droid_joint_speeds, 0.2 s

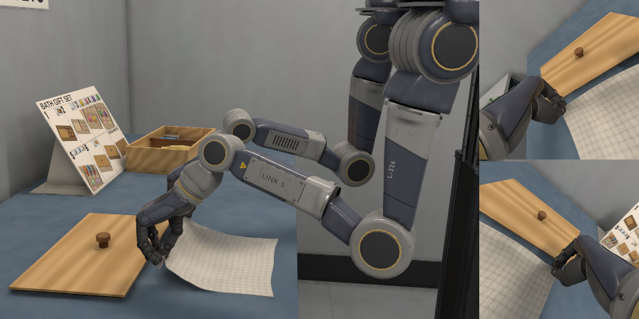R joints 14 12 -33 96 -4 -67 21, 514 -106 63, 5 5 -100, 100 2 6, 0, tips 16 32 123, 21 45 124, 6 47 125, -13 47 122, -28 49 109. L joints 13 13 -32 96 -6 -70 23, 512 113 63, 3 -2 -100, -100 -2 -3, 0, tips 15 -38 123, 22 -49 125, 6 -46 125, -13 -47 122, -27 -49 109. Torso joints 636. Base. Camera 286 958 475, 9 -96 -26, -100 -10 2

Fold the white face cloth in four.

[-0.02, -0.02, 0.01, 0.36, -0.05, -0.27, -0.02, 1.00, 0.000, 0.000, 0.000, 0.000, 0.000, 0.000, 0.000, 0.000, 0.000, 0.000, 0.000, 0.000, 0.000, 0.000, 0.000, 0.00, -0.08, 0.01, 0.40, -0.05, -0.20, -0.03, 1.00, 0.000, 0.000, 0.000, 0.000, 0.000, 0.000, 0.000, 0.000, 0.000, 0.000, 0.000, 0.000, 0.000, 0.000, 0.000, 0.000, 0.000, 0.000, 0.00]
